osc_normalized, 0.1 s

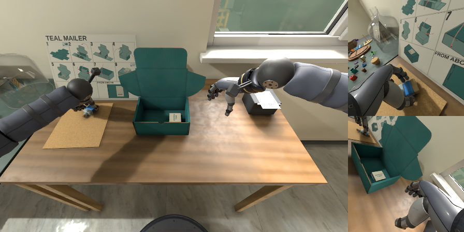R 518 -166 919, 4 2 -100, 87 49 4, 76, tips 15 1 124, 21 92 126, 4 92 125, -13 92 122, -28 94 108. L 615 393 811, 27 -6 -96, -33 -94 -3, 46, tips 15 -16 125, 23 -77 126, 6 -77 125, -10 -40 66, -21 -39 60. Base. Head 0 49. Camera 128 0 1299, 66 0 -75, 0 -100 0

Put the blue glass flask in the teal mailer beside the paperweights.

[0.000, 0.000, 0.000, 0.000, 0.000, 0.000, -0.57, 0.000, 0.000, 0.000, 0.000, 0.000, 0.000, 0.000, 0.000, 0.000, 0.000, 0.000, 0.000, 0.000, 0.000, 0.000, 0.002, 0.001, -0.014, 0.000, 0.000, 0.000, 0.51, 0.000, -0.022, 0.001, 0.000, 0.028, 0.001, 0.000, -0.017, 0.007, 0.000, 0.000, 0.000, 0.000, 0.000, 0.000, 0.000, 0.000, 0.000, 0.000, 0.000]
